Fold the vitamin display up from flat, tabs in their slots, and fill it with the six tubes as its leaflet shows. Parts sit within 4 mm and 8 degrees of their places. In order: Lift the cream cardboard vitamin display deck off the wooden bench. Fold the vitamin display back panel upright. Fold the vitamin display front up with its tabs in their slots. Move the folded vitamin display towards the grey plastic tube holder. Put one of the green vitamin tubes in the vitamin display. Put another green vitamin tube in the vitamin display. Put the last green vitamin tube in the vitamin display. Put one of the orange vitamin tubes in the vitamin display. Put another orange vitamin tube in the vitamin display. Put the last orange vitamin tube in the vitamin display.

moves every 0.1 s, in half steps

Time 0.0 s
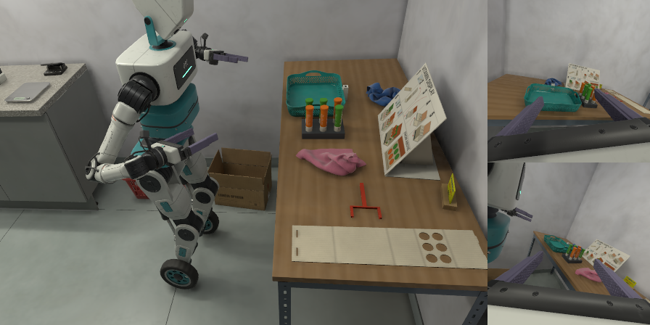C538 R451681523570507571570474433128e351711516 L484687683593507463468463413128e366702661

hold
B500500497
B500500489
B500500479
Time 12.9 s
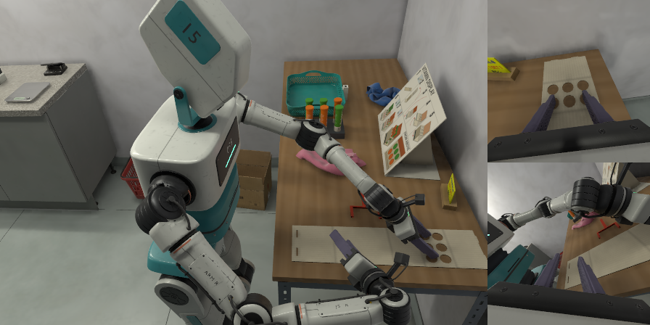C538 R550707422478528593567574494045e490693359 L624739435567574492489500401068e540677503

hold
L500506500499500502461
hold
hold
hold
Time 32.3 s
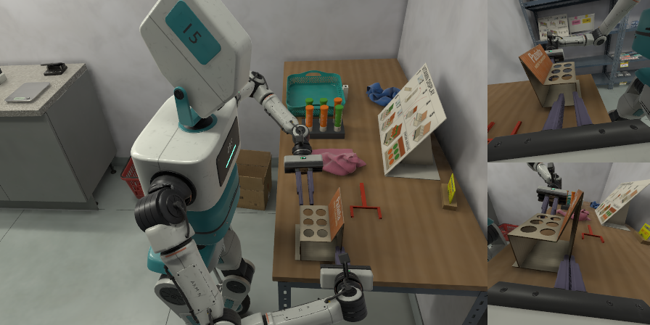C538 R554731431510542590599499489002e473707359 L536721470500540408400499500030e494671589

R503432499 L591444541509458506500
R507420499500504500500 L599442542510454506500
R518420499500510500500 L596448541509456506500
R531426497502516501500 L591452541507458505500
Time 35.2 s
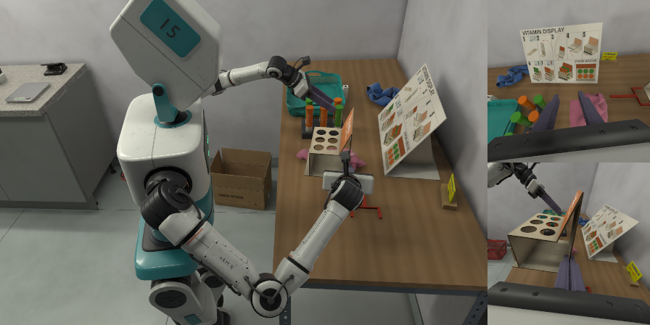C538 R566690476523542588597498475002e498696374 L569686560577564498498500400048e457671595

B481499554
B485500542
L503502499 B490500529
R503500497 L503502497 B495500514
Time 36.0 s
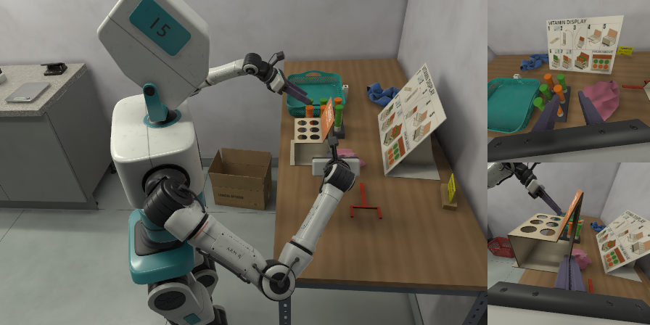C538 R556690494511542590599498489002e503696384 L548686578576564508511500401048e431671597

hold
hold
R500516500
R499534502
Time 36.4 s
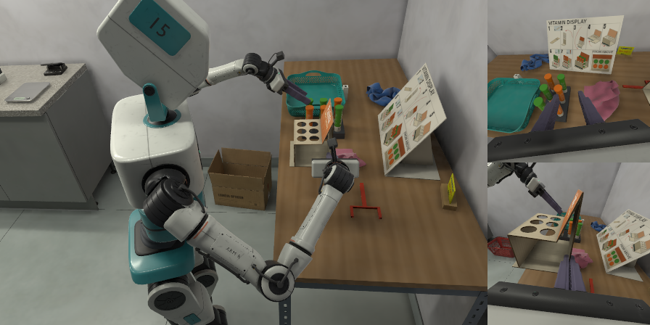C538 R555693494511542590599498489002e503696384 L547686578576564508511500401048e431671597

R500554504
R500572506500498500500
R500584506
R500588506
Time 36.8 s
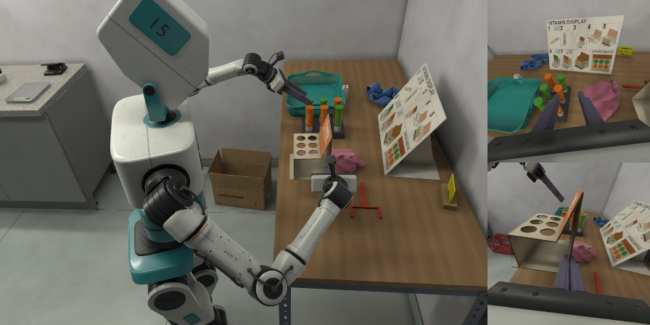C538 R555709495510542590599498490002e498702384 L547686578576564509511500401048e431671597

R500588504
R499584502500500500500
R500574500
R500562500
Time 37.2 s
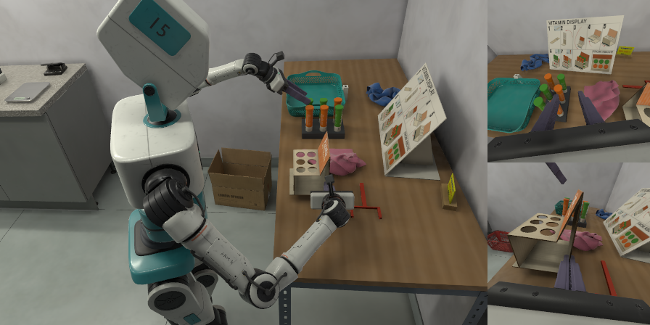C538 R555725496510542590600498490002e493707386 L547686578576564509511500401048e431671597

R500544500
R501530498
R501520498
R500516500500500500516 L502500501
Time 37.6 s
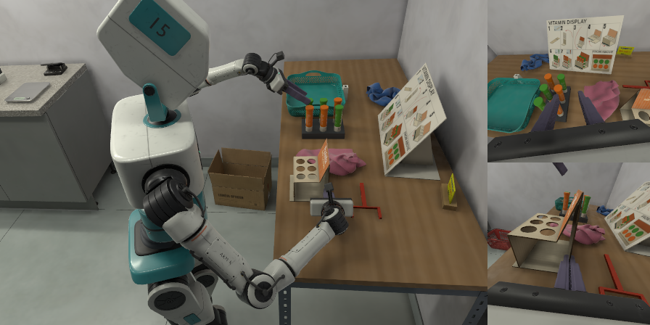C538 R555733496510542590599498490002e491709387 L547686578576564509511500401048e431671597

R500510500 L514504503500496500500
L529510509500492500500
R500506500 L550516516500486500500
R501504498 L567520520500480500500
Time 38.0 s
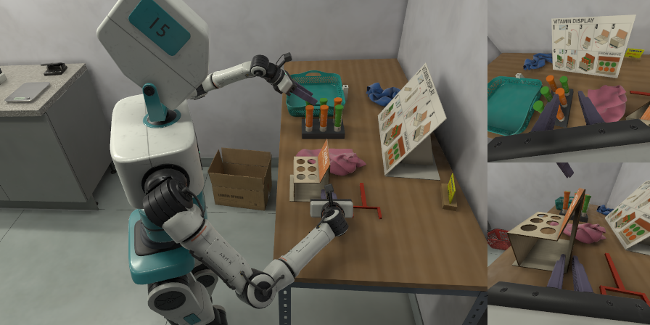C538 R555734496510542590600499490018e491709387 L556689580575564514519499402048e438674595

R500494489 L582524526500474500500
R498486473 L591526530500472500500
R495478459e490496470 L585524525501474498500
R494468450500498500540e491492464 L571520522503478499500
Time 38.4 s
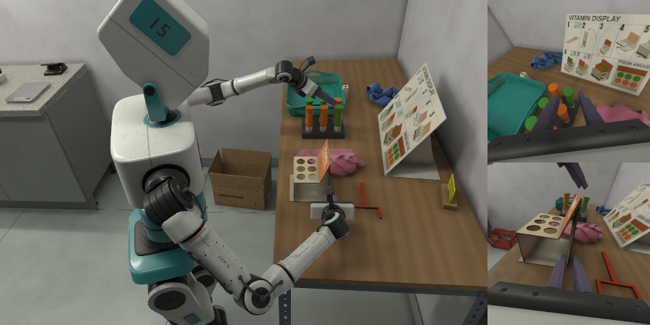C538 R555731489510542590599498490018e489709383 L574695586571565528538499407048e456677585

R495448453500498500540 L549514518501484498500
R495436459500500500540 L532508511501490498500
R496430466500500500540 L515504506
R496436473500498500523
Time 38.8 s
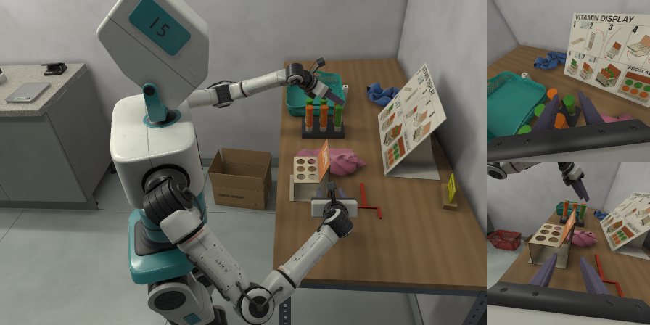C538 R554717480510542590599498490058e490704374 L581696588569564533543500410048e464676579

R499450482
R498468488
R500486494
R501496498
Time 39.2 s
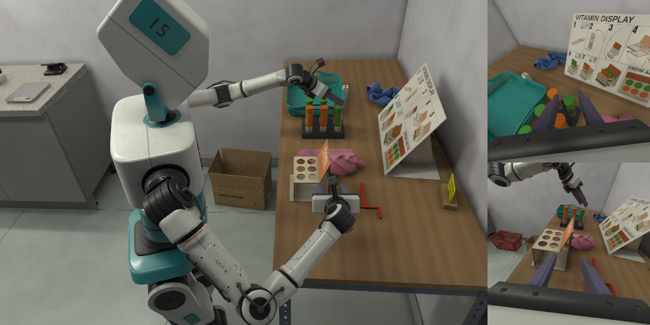C538 R554711478509542590600498491060e491701371 L580696588569564533543500410048e464677579

hold
hold
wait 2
L507510505
L512522509500498500500
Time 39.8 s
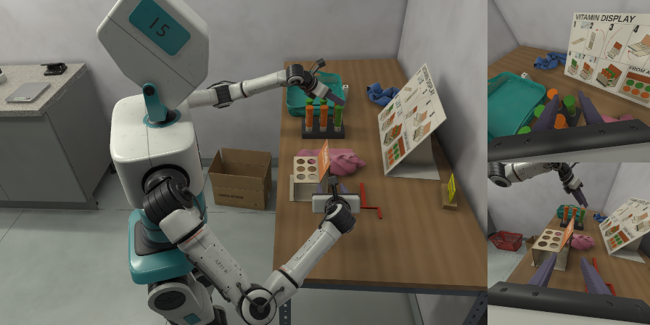C538 R554711478509542590600498491060e491701371 L581697588569564533543500410048e464677579

R500500500 L513532510
L514534508
L509530504
L504524501500500500460
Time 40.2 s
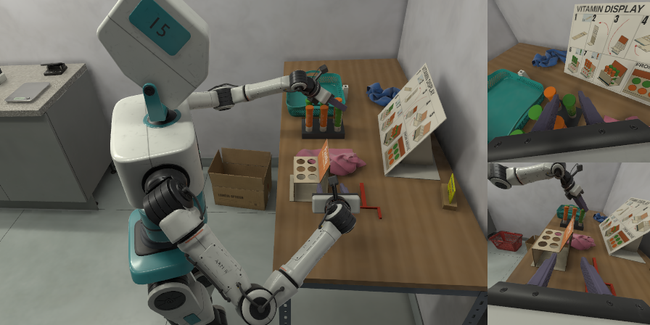C538 R554711478509542590600498491060e491701371 L584705590569564534544500410048e465678577

L501514503500500500460
L499504502500500500460
L500500500
L500500500500500500463
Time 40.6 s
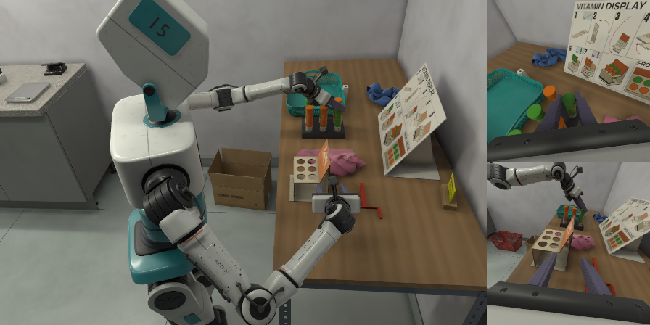C538 R554711478509542590600498491060e491701371 L584706590569564534544500410032e465679577

hold
L500496500
L500480500
L500460500
L500440500
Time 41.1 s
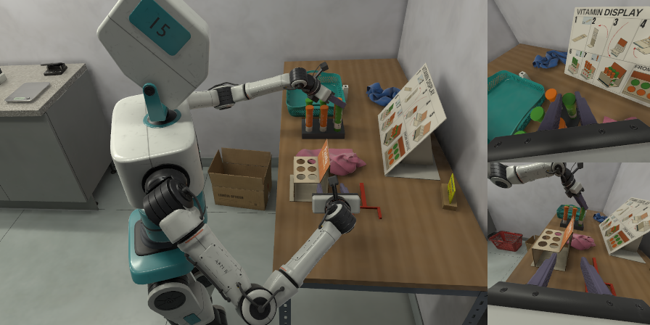C538 R554711478509542590600498491060e491701371 L584700590569564534544500410032e465677577

L497424497500502500500
L484414474501514498500
L470412447500528496500
L452432420499542493500
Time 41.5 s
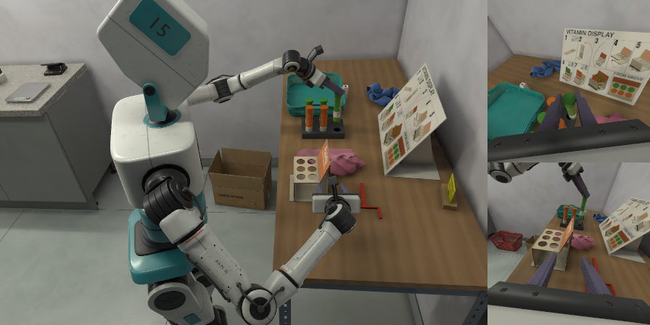C538 R554711478509542590600498491060e491701371 L579681582575562523530499405032e464672581

L439456400497550492500
L431474388497554492500
L428482383499556493500
L425490381499554493500
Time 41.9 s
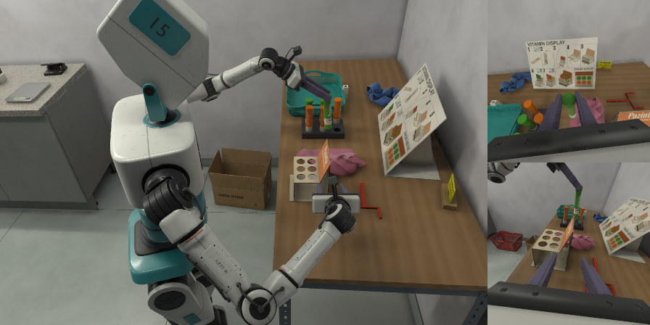C538 R554711478509542590600498491060e491701371 L565676561581558495495497400032e450674589

L425494380497554492500
L428498378497554492500
L433500376497552492500
L443508369497552492500
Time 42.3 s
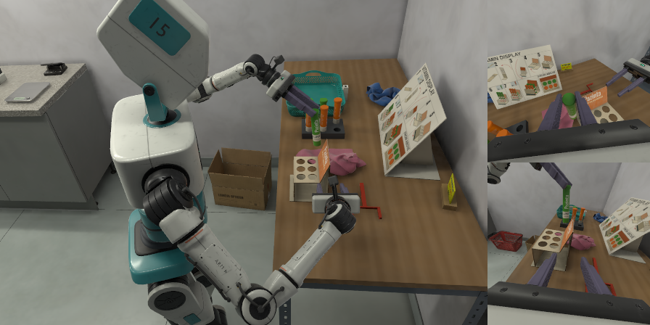C538 R554711478509542590600498491060e491701371 L548675531575552459453497412032e441676592

L455514370497550492500
L469520380497546492500
L478524394499538493500
L484520422498528495500
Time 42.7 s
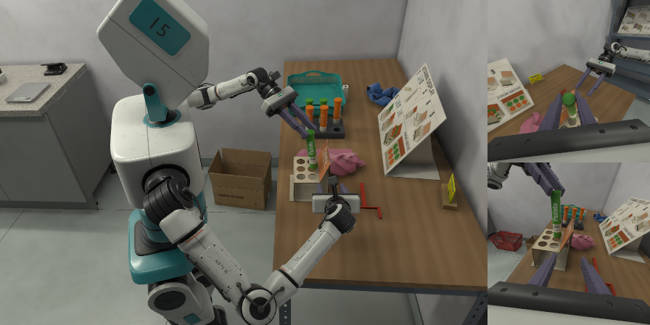C538 R554711478509542590600498491060e491701371 L541680506560548436428500431032e445682588

L490514451499518497500
L496508477
hold
L500498500
hold
L500500500
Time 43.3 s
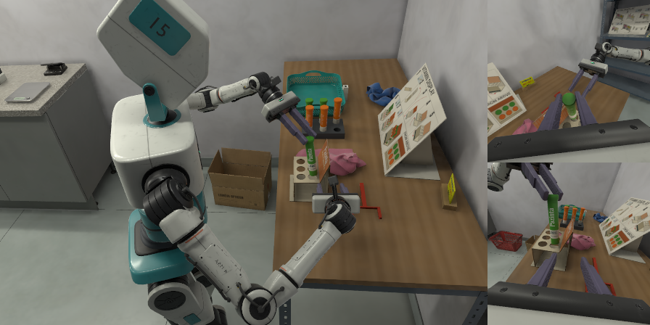C538 R554711478509542590600498491060e491701371 L540681502557547433424500435032e448684586

L496508499498502499500
L494514498
L495514502
L494514504
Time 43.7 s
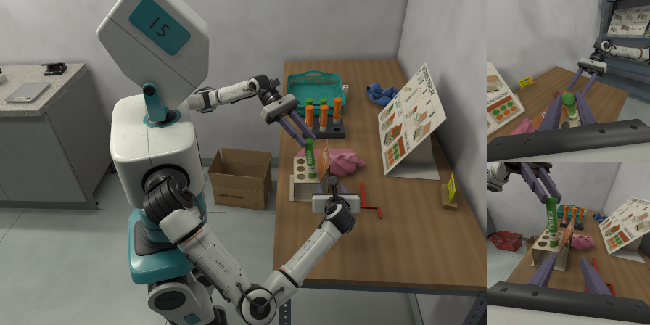C538 R554711478509542590600498491060e491701371 L539683502557546432423500436032e446686586

L497512503
L500510500
L501508498
hold
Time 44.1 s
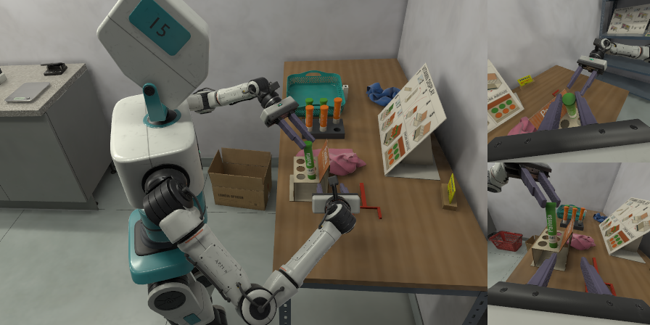C538 R554711478509542590600498491060e491701371 L539686502557547432423500436032e444687586

L500500500
hold
L503502499501500503500
L511516489508500507500
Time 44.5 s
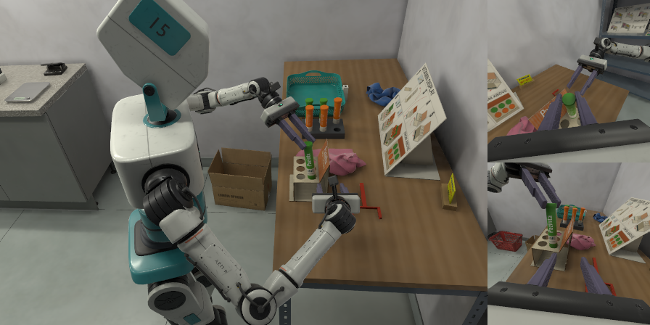C538 R554711478509542590600498491060e491701371 L539686502556548433423499436032e445686586

L517534479514500512500
L520550476519500516500
L519560480519500516500
L511560489513500510500
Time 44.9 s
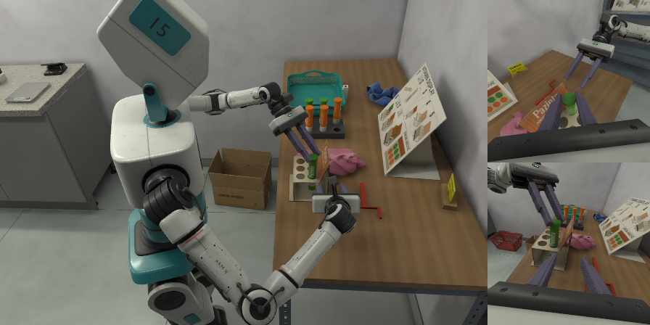C538 R554711478509542590600498491060e491701371 L543698497549563440423499436032e456685581

L503556497
L498540499
L500522500500500500510
L500510500502500501509
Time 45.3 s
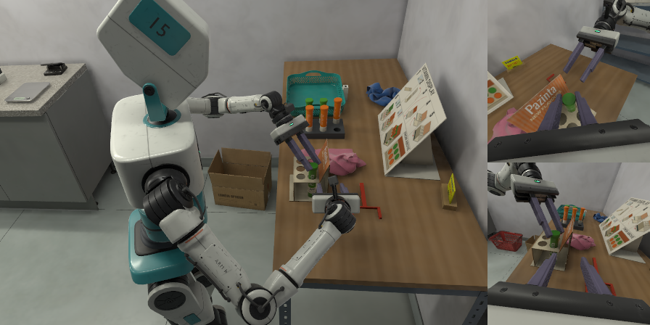C538 R554711478509542590600498491060e491701371 L544706497549564441423500436032e454688579

hold
hold
L500500500
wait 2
L497482503
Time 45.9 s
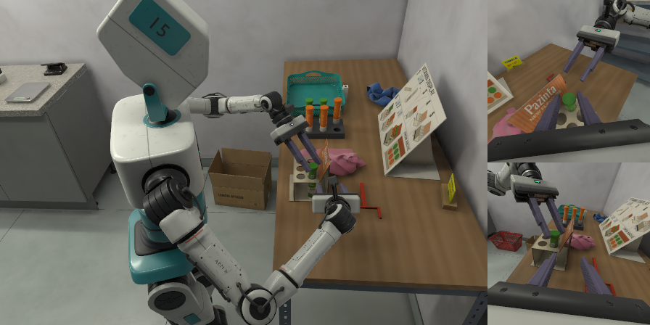C538 R554711478509542590600498491060e491701371 L543706497549564441423500436041e454688579

L494466510498498499507
L494456530500492500500
L497456551499486502500
L505472584499474502500
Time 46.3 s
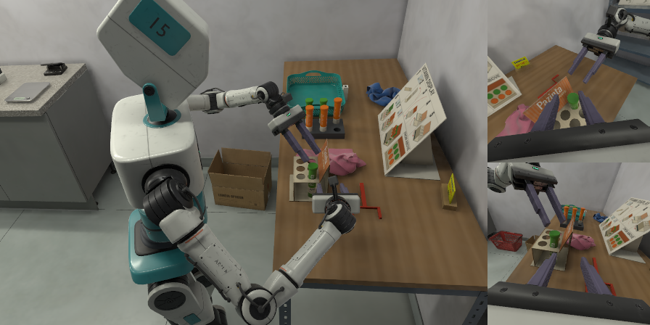C538 R554711478509542590600498491060e491701371 L543697503552564444427500431048e453684583

L513492613500462500500
L517500625500456500500
L517500630500454500500
L516500631500452500500
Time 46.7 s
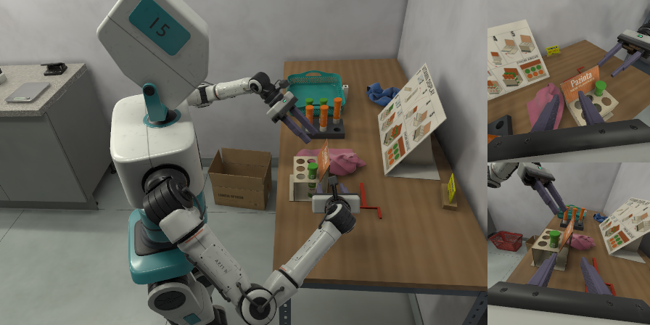C538 R554711478509542590600498491060e491701371 L546696530567564463453499412048e441681591

L514502631500452500500
L514502633503452499500
L514500633502454501500
L512500632500454500500
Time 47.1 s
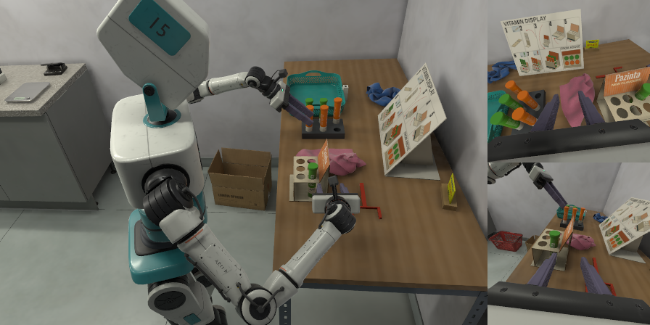C538 R554711478509542590600498491060e491701371 L549696559576564490487499401048e433678594

L510502631500452500500
L509500633502452501500
L509500629502454501500
L508500615501458498500
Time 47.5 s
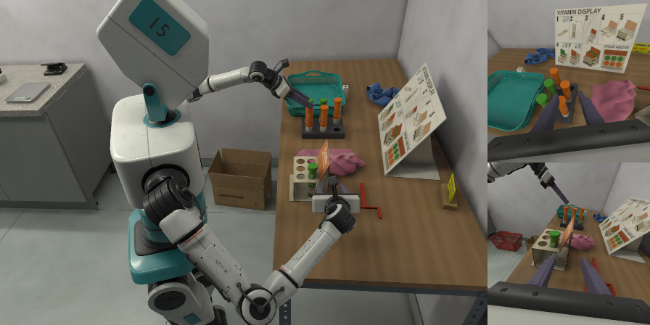C538 R554711478509542590600498491060e491701371 L552697589574565517523499403048e433677595

L505500599501464498500
L503500572502474501500
L503500546502482501500
L502500522
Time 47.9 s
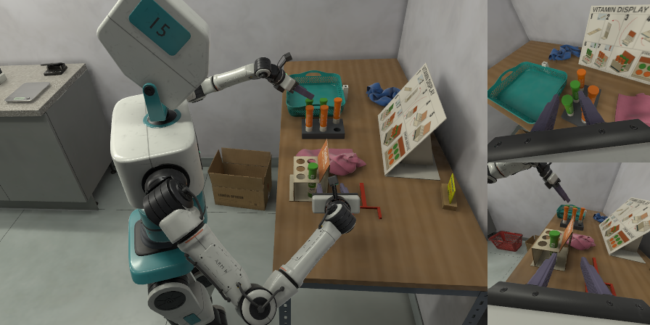C538 R554711478509542590600498491060e491701371 L553697606569565532543499410048e436677594

hold
hold
hold
hold
hold
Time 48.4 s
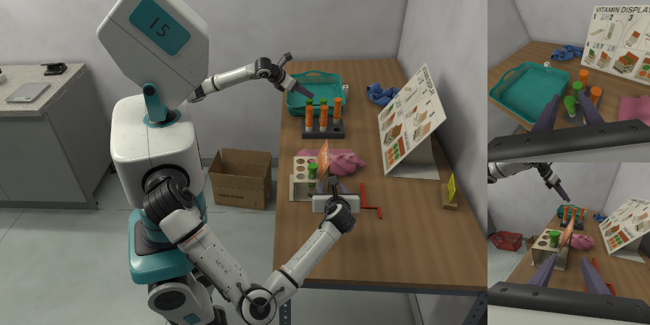C538 R554711478509542590600498491060e491701371 L553697606569564533543500410048e436677594

L503510503
L509522506500498500500
L512532507
L510534506
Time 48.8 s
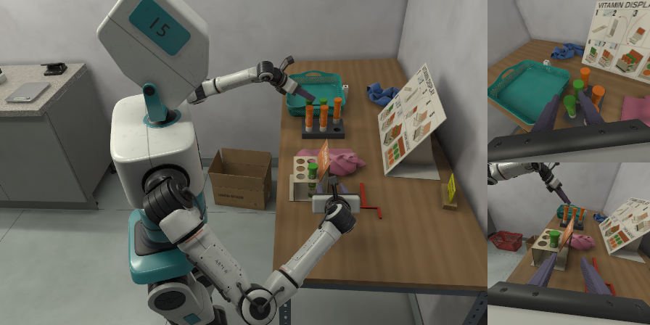C538 R554711478509542590600498491060e491701371 L555702608569564534544500410048e436679593

L507530503
L504522501500500500460
L502512501500500500460
L500504500500500500460
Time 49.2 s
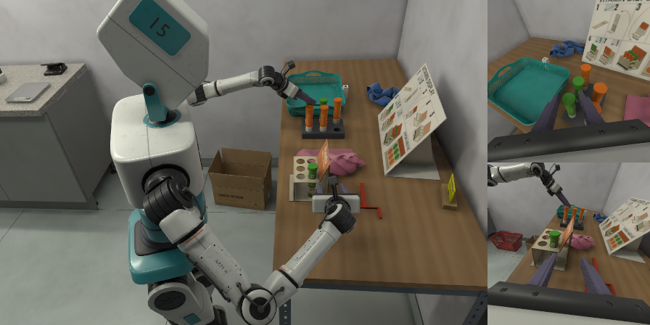C538 R554711478509542590600498491060e491701371 L556706608569564534544500410038e437680592

hold
L500500500500500500490
L500500500500500500490
L500496500500500500490
L500482500
L502462501
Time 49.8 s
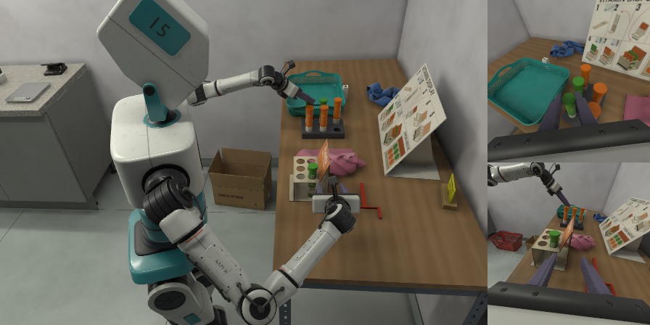C538 R554711478509542590600498491060e491701371 L556704608569564534544500410032e437680592

L500442500
L501426498
L506408490501506498500
L513394477499516497500
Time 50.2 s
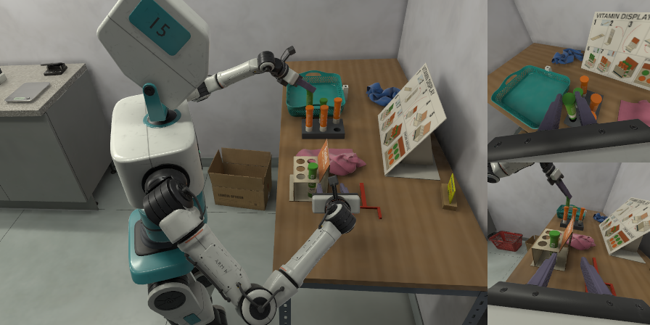C538 R554711478509542590600498491060e491701371 L556691608569564533544500410032e441675593

L520390456500528496500
L523400432499536491500
L513428404497544490500
L496458382497550490500
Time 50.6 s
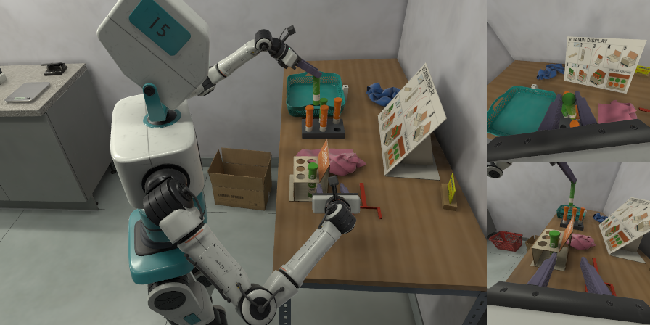C538 R554711478509542590600498491060e491701371 L560669596577561516522498402032e445669593

L482486372499552491500
L472508370499550491500
L468522371499550493500
L468528371499548493500
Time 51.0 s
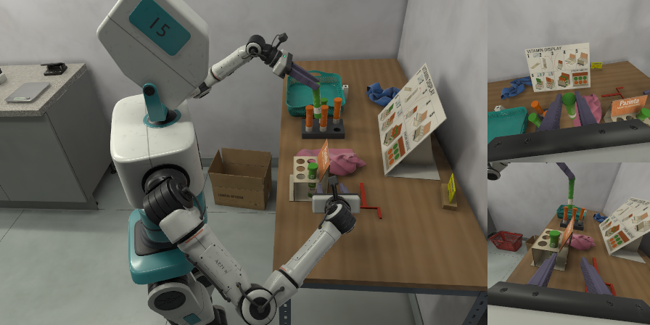C538 R554711478509542590600498491060e491701371 L555667567581556485483497401032e440673594

L465530372499548493500
L464530374497548492500
L464532374496546494500
L468536375498544495500
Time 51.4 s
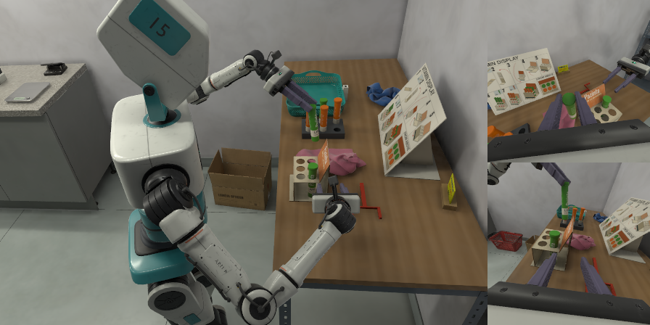C538 R554711478509542590600498491060e491701371 L546674536572550452446498416032e438679592

L474532386498540495500
L479528403498534495500
L483522431500526496500
L489514457499516497500
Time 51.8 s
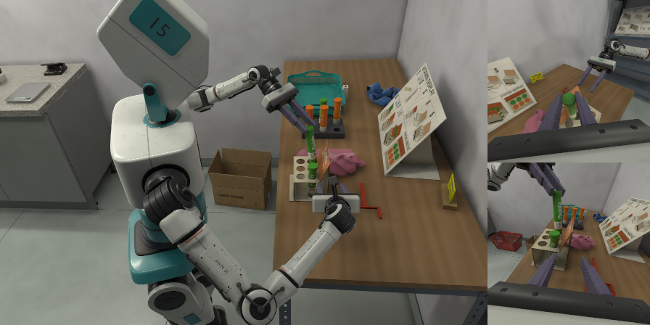C538 R554711478509542590600498491060e491701371 L542680516560547436427499431032e443685588

L496506479
L500502494500502500500
L500500500
hold
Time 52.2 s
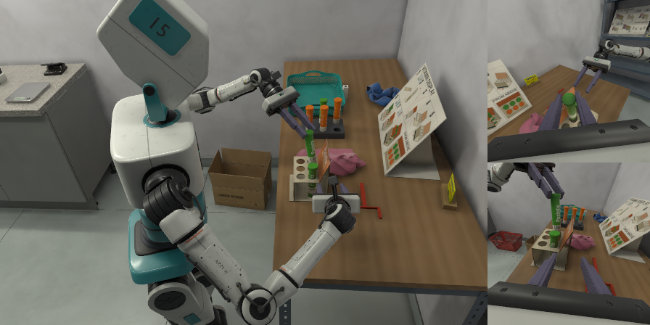C538 R554711478509542590600498491060e491701371 L541681512557547432424500436032e444686587

L499500502
L499506504500502500500
L495514507
L495516507499502502500
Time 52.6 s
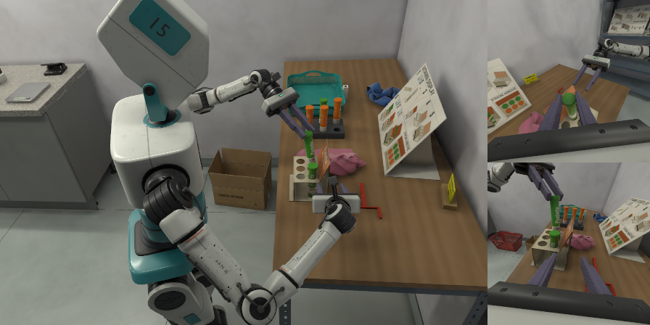C538 R554711478509542590600498491060e491701371 L540683513556547432423500436032e443687587

L493512506
L497512503
L503514497502500501500
L512524487510500506500
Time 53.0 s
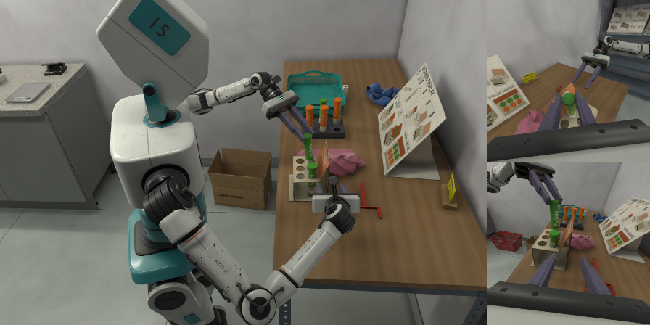C538 R554711478509542590600498491060e491701371 L540686513555549432423499437032e442687587

L517536479516500513500
L520550478519500516500
L519560480519500516500
L512562487513498510500
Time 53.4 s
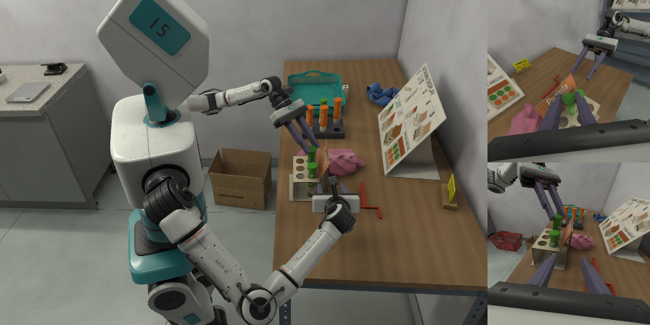C538 R554711478509542590600498491060e491701371 L544698508548564440423499437032e452686583

L504556495505498504500
L500540500
L497524501500500500510
L498510499500500500509
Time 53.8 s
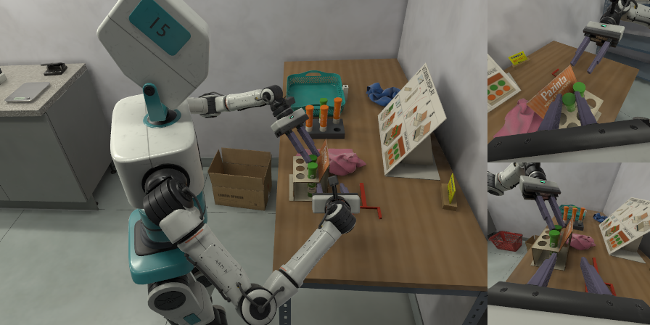C538 R554711478509542590600498491060e491701371 L544706508548565441423499436032e450689582

L500502500
hold
hold
hold
L497482503
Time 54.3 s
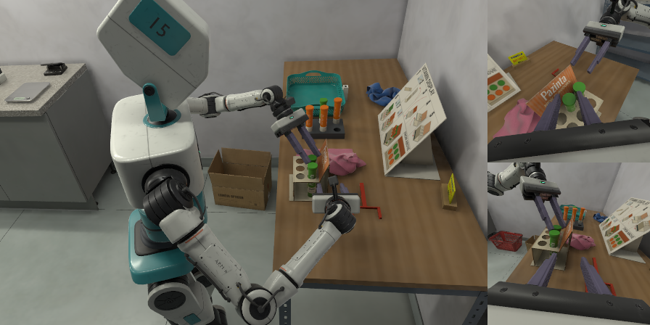C538 R554711478509542590600498491060e491701371 L544706508548565441423499436041e450689582

L494464510500500500507
L498454532500492500500
L507456557500480500500
L521474588500466500500
